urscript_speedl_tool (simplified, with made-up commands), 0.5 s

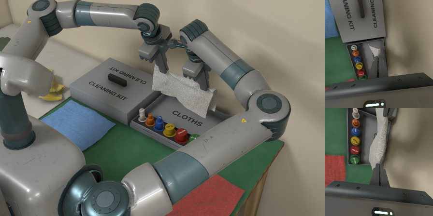R 147 822 1088, 20 94 29, 54 -35 76, 2. L 7 820 1187, 21 93 29, 54 -36 76, 2. Base. Camera 1048, 0 65 76, 100 0 0

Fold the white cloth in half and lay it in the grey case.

right: speedl(in_tool([-0.009, 0.112, 0.075, -0.10, 0.00, 0.00]), a=5)
right: rq_move(252)
left: speedl(in_tool([-0.009, 0.112, 0.075, -0.09, 0.00, 0.00]), a=5)
left: rq_move(251)
set_base([0.000, 0.000, 0.000])
